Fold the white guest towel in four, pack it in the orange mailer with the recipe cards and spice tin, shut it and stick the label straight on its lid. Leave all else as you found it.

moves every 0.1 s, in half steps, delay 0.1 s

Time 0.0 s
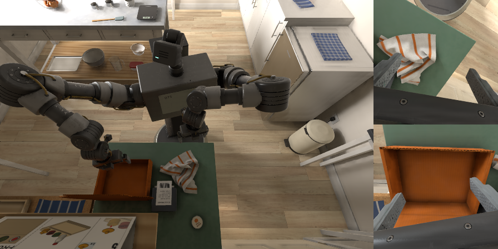C563 R418705300500600500596500527110e377599332 L509695331500600500596500527110e570609336

hold
R500496500 L500496500
R500484500e500484500 L500484500e500484500
R500468500e501468497 L500468500e500468500
R500452500e500454500 L501452502e500454500
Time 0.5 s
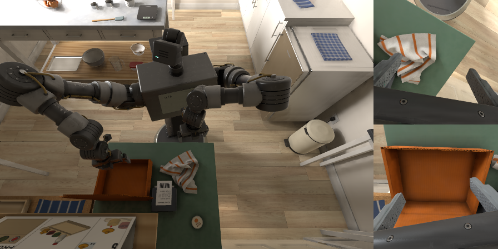C563 R418702299500600500596500527110e377596332 L509692331500600500596500527110e570606336

R501444502e501450506 L501446502e502450504
R501446502e501450506 L500446500e502450504
R500450500e502452504 L500450500e501452502
R500456500e499456498 L500456500e500456500
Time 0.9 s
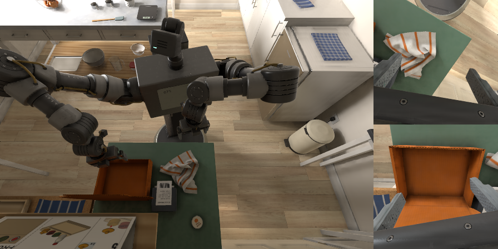C563 R418691300500600500596500527110e377586333 L509681332500600500596500527110e570596336

R502456499e499456498 L500456500e500456500
R500458500e499458498 L500458500e500456500
R500456500e500456500 L500456500e500456500
R501458502e501458497 L500460500e499458498
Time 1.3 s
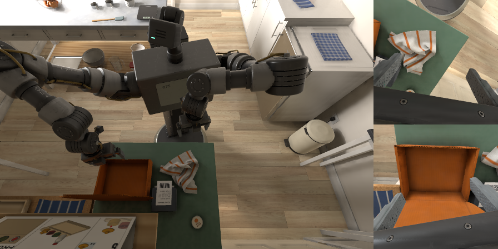C563 R418683300500600500596500527110e377579333 L509673331500600500596500527110e570589336

R501468502e500462491 L500470500e499464494
R500486500e500478491 L503486501e499480494
L502496499
hold
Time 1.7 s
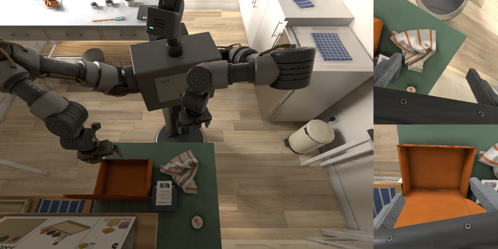C563 R418678300500600500596500527110e377572332 L510668331500600500596500527110e570582335

hold
hold
hold
B500500503
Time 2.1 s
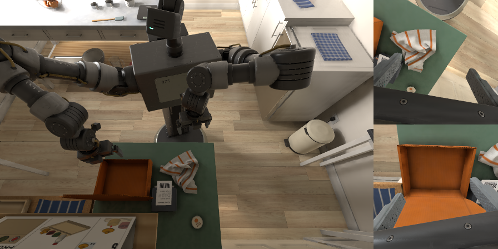C563 R418678300500600500596500527110e377572332 L509668331500600500596500527110e570582335

B500500508
B500500514
B499500521
R503498501 B499500528
